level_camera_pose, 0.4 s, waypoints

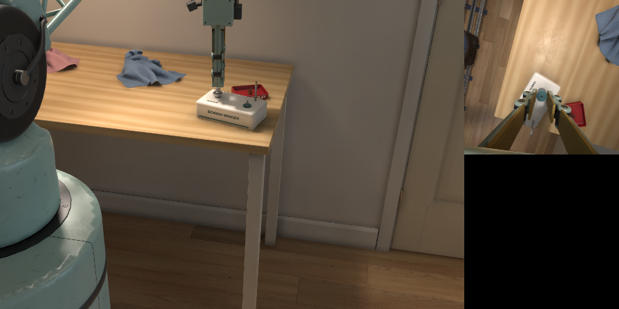R -21 648 1595, 1 100 0, 5 0 100, 28. Camera 768, 1 49 87, 100 -3 0
R495662649501600500505500600028

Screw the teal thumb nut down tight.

R495662649500600501566499575018
